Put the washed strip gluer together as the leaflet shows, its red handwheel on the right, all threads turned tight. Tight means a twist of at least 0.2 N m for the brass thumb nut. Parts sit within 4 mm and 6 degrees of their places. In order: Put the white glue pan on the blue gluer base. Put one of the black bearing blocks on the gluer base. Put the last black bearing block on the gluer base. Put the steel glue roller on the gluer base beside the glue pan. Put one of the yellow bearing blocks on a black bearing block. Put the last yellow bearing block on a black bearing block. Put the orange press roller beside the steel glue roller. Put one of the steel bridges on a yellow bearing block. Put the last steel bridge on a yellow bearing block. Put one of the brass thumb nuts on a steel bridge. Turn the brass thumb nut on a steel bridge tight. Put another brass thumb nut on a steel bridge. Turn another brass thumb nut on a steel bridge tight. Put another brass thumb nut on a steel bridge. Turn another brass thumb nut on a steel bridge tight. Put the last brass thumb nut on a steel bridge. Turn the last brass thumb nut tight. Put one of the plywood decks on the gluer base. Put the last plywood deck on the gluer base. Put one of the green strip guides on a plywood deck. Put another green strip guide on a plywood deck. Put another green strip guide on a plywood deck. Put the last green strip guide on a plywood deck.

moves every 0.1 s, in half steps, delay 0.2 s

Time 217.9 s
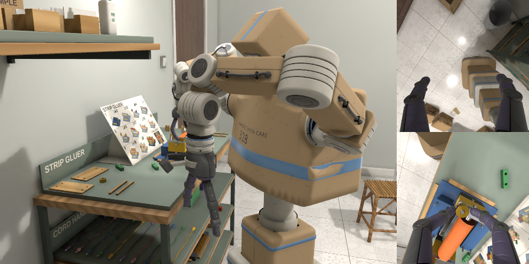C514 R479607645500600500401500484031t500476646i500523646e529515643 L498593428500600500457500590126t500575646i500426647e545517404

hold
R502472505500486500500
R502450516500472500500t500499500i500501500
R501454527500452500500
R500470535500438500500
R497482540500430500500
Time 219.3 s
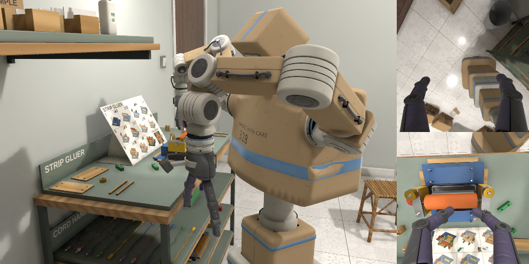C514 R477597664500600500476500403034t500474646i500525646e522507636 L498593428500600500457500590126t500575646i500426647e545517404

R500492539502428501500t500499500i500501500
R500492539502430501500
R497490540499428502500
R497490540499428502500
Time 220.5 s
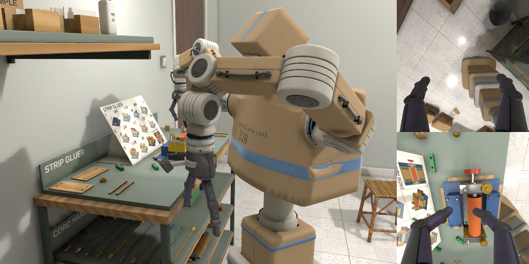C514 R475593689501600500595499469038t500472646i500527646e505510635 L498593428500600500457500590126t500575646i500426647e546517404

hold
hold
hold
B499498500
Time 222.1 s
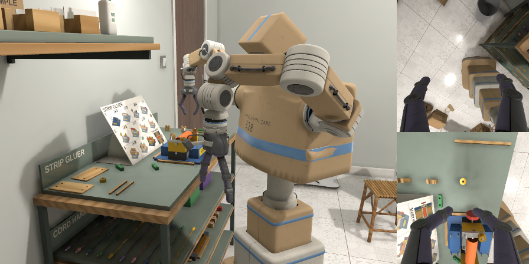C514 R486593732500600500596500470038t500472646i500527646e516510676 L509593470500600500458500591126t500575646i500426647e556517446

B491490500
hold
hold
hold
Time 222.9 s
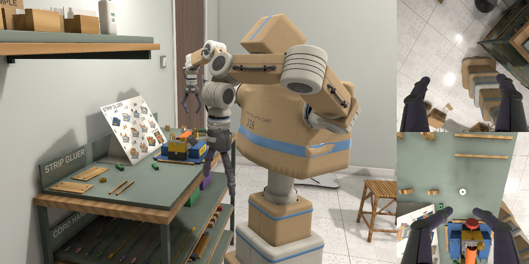C514 R488593738500600500595500470038t500472646i500527646e518510683 L511593477500600500458500591126t500575646i500426647e558517452

hold
hold
hold
R503524503
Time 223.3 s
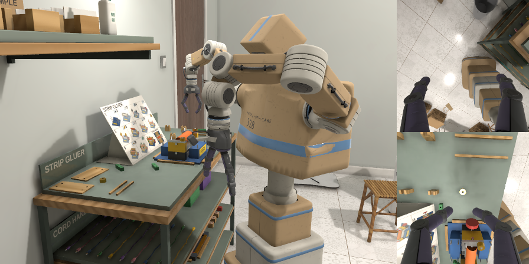C514 R488593738500600500595500470038t500472646i500527646e518510683 L511593476500600500458500591126t500575646i500426647e558517452

R504552506
R505570504
R504570502
R503562499
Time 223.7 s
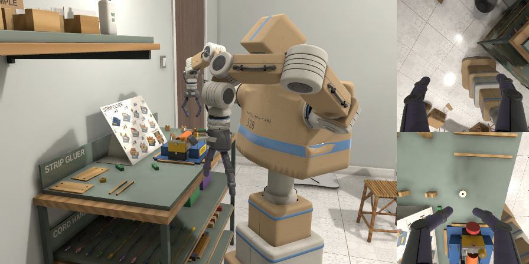C514 R488603739500600500595500470038t500472646i500527646e518515686 L511593476500600500458500591126t500575646i500426647e558517452

R503552497
R503532499
R503516499
R503506499
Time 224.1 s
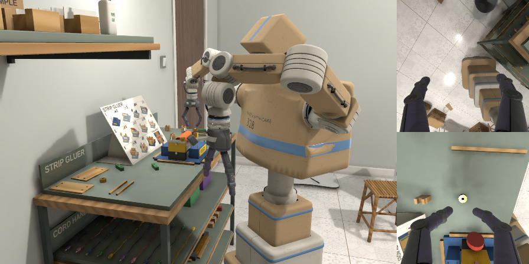C514 R488614739500600500596500470038t500472646i500527646e517521689 L511593476500600500458500591126t500575646i500426647e558517452

R503502499
hold
hold
hold
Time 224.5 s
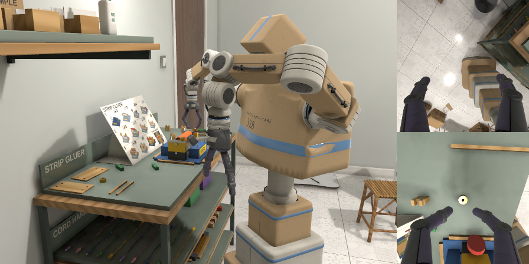C514 R488616739500600500595500470038t500472646i500527646e517521690 L511593476500600500458500591126t500575646i500426647e558517452

R503516497499508502500
R504538495499514502500
R504552495500514500500
R503552497500510500500
R501544498502506501500
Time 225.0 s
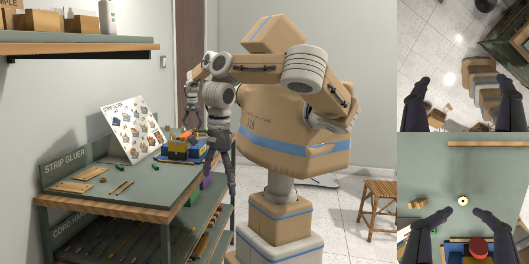C514 R489621739500600500593500464038t500472646i500527646e517525692 L511593476500600500458500591126t500575646i500426647e558517452

R503536499
R503526497
R503518499
R503510499
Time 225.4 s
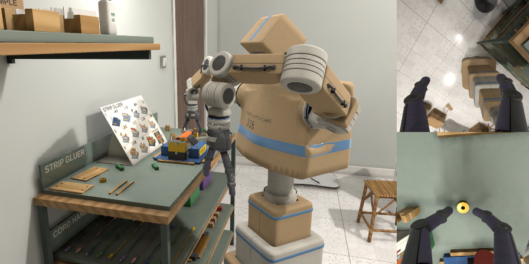C514 R489631738500600500592500461038t500472646i500527646e517531694 L511593476500600500458500591126t500575646i500426647e558517452

hold
hold
Rt500506500i500495500
Rt500512500i500489500
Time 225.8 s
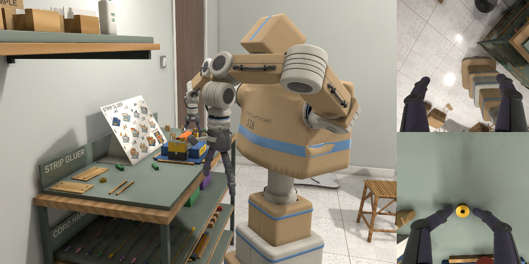C514 R488633738500600500592500461038t500472646i500527646e516532694 L511593476500600500458500591126t500575646i500426647e558517452

Rt500512500i500489500
Rt500503499i500496499
Rt500508496i500487495
Rt500516493i500475489
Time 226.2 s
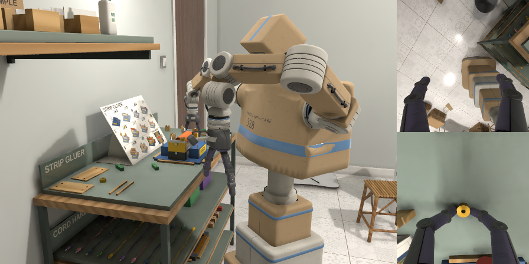C514 R488633738500600500592500461022t500481647i500520647e516532694 L511593476500600500458500591126t500575646i500426647e558517452

Rt500521491i500470486
hold
Rt500521491
hold
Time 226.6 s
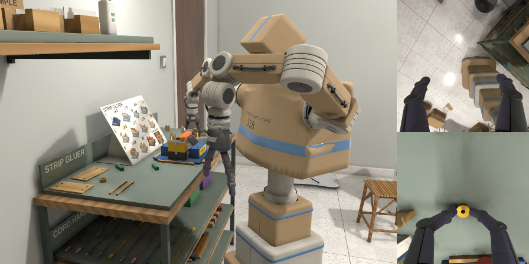C514 R488633738500600500592500461019t500483645i500518646e516532694 L511593476500600500458500591126t500575646i500426647e558517452

Rt500520491i500471486
R503490499
R501468492500492500500
R499444482500482500500
R496434465500460500500
R494438449500440500500
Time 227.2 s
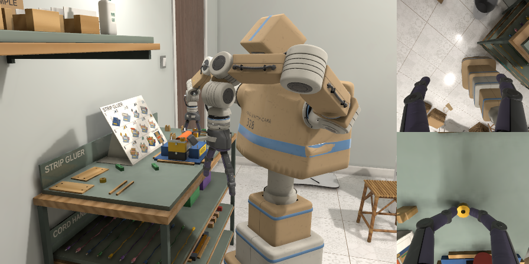C514 R488627737500600501594500467019t500483645i500518646e517527692 L511593476500600500458500591126t500575646i500426647e558517452

R492446439498428499500
R491452437498428499500
R491456437497428501500
R492456439499428502500
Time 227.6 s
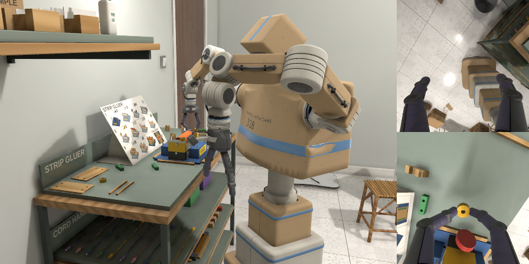C514 R486616725500600501599500514019t500483645i500518646e517513685 L511593476500600500458500591126t500575646i500426647e558517452

R492454439499428502500
R492454439498428499500
R490454439498426499500
R490456439500428500500
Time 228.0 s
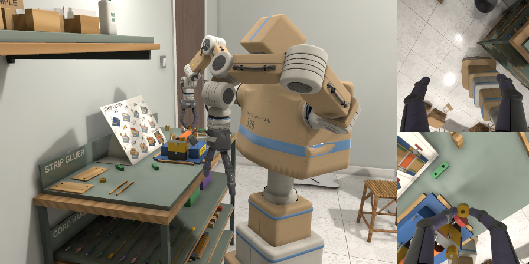C514 R483607713499600500579500562019t500483645i500518646e516502675 L511593476500600500458500591126t500575646i500426647e558517452

R490456439499428502500e520468470
R492458439497428501500e546482501
R495472447498438499500e542496514
R496492461500452500500e517502510
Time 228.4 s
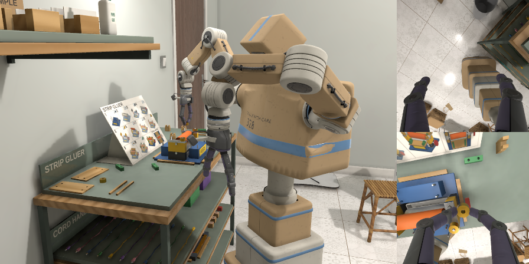C514 R480599700499600500537500593019t500483645i500518646e521495669 L511593476500600500458500591126t500575646i500426647e558517452

R497504477500474500500e502506510
R499506488498490499500e499510513
R503506499e500510515
Re501510513
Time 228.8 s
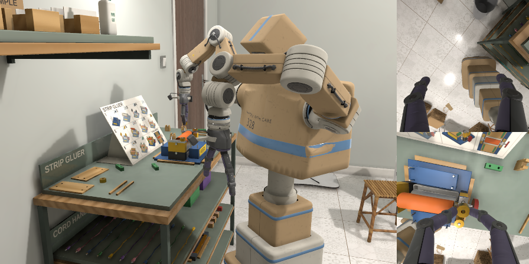C514 R479599694499600500515500599019t500483645i500518646e524496671 L511593476500600500458500591126t500575646i500426647e558517453

R503500499
hold
hold
hold
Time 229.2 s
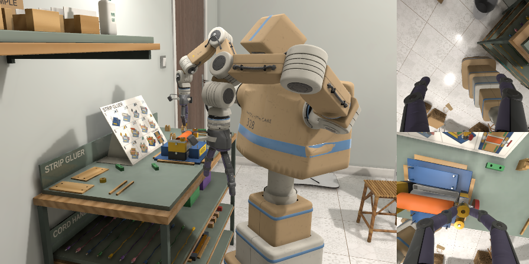C514 R479600694500600499515501599019t500483645i500518646e524497673 L511593476500600500458500591126t500575646i500426647e558517452

R504504502502500501500
R504510500e501512513
R503516499e502516521
R503516499e498516519
hold
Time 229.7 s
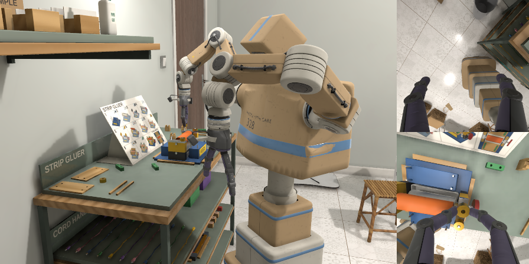C514 R479602694499600500515500599019t500483645i500518646e525499675 L511593476500600500458500591126t500575646i500426647e558517452

hold
hold
hold
R503504499t500523489i500466482
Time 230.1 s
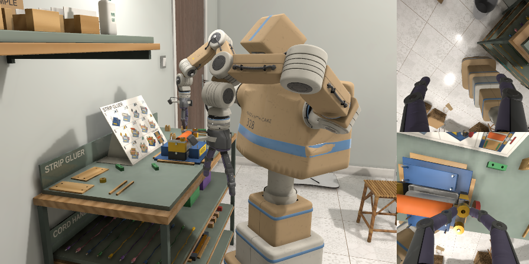C514 R479604695499600500515500599019t500483645i500518646e525500676 L511593476500600500458500591126t500575646i500426647e558517452

R503510499499508502500t500528485i500460476
R503508499499550502500t500529484i500459475
R503502499500594500500
R500498500500618500500
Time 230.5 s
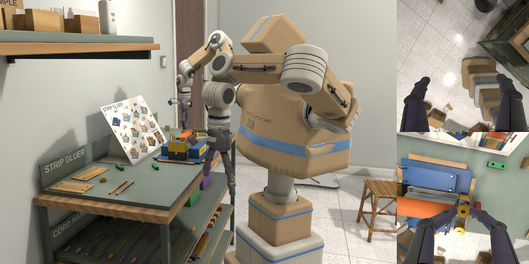C514 R479606695499600500529501596018t500483645i500518645e525501678 L511593476500600500458500591126t500575646i500426647e558517452

R502498501500624500500
R502498501500624500500
R502498501500626500500
R502498501500626500500
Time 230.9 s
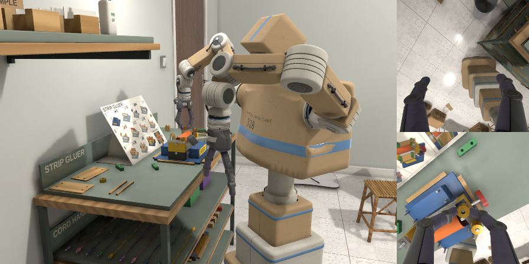C514 R479606694499600500592501540018t500483645i500518645e527505682 L511593476500600500458500591126t500575646i500426647e558517452

R504498502500624500500
R504498502500624500500
R504498502502622501500
R504498502500626500500
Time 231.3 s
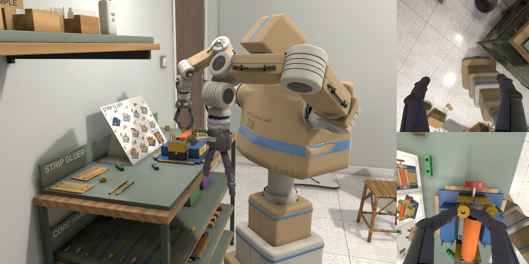C514 R479606695500600501589501454018t500483645i500518645e529509685 L511593476500600500458500591126t500575646i500426647e558517452

R504498500500624500500
R504498500500626500500
R506498501500626500500
R506498501500622500500
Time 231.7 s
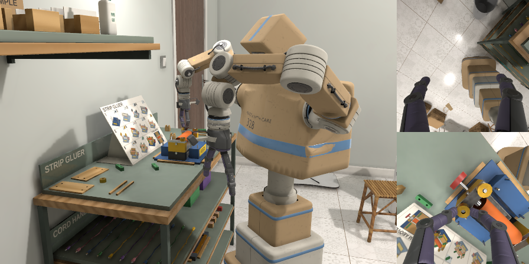C514 R479606695500600501518501402018t500483645i500518645e530513688 L511593476500600500458500591126t500575646i500426647e558517452

R505498498500624500500
R505498498500624500500
R505498498500622500500e498510505
R505498498500626500500e496502500
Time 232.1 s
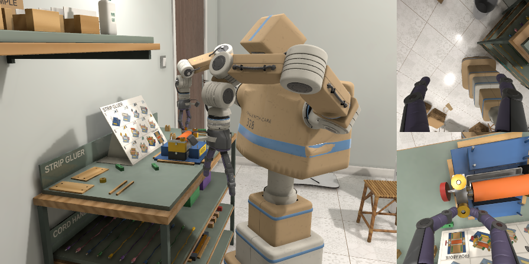C514 R479606695500600500435500424018t500483645i500518645e531517691 L511593476500600500458500591126t500575646i500426647e558517452

R505498498500626500500
R503498497500624500500t500528485i500458474e498500499
R503498497498624499500
R503498497500626500500
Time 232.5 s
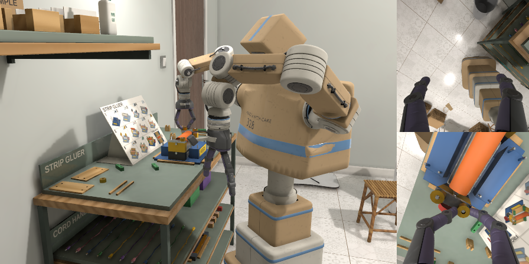C514 R480606695500600500400500502018t500483645i500518645e531518692 L511593476500600500458500591126t500575646i500426647e558517452

R503498497499616502500t500522490i500467483e500500500
R503496497499576502500t500508497i500488496
R503494499500522500500t500499500i500501500
R501492498500460500500t500497500i500503500
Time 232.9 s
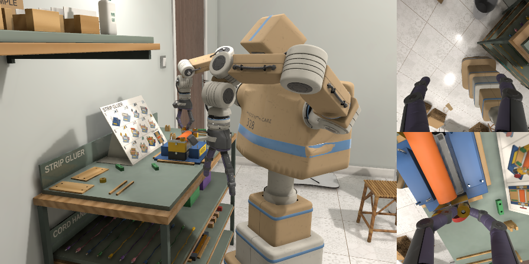C514 R480606695499600500429500571019t500483645i500518646e532518692 L511593476500600500458500591126t500575646i500426647e558517452

R500490500502410501500t500497500i500503500
R500492500502386501500
R503494499502386501500
R503496499500386500500e490478484
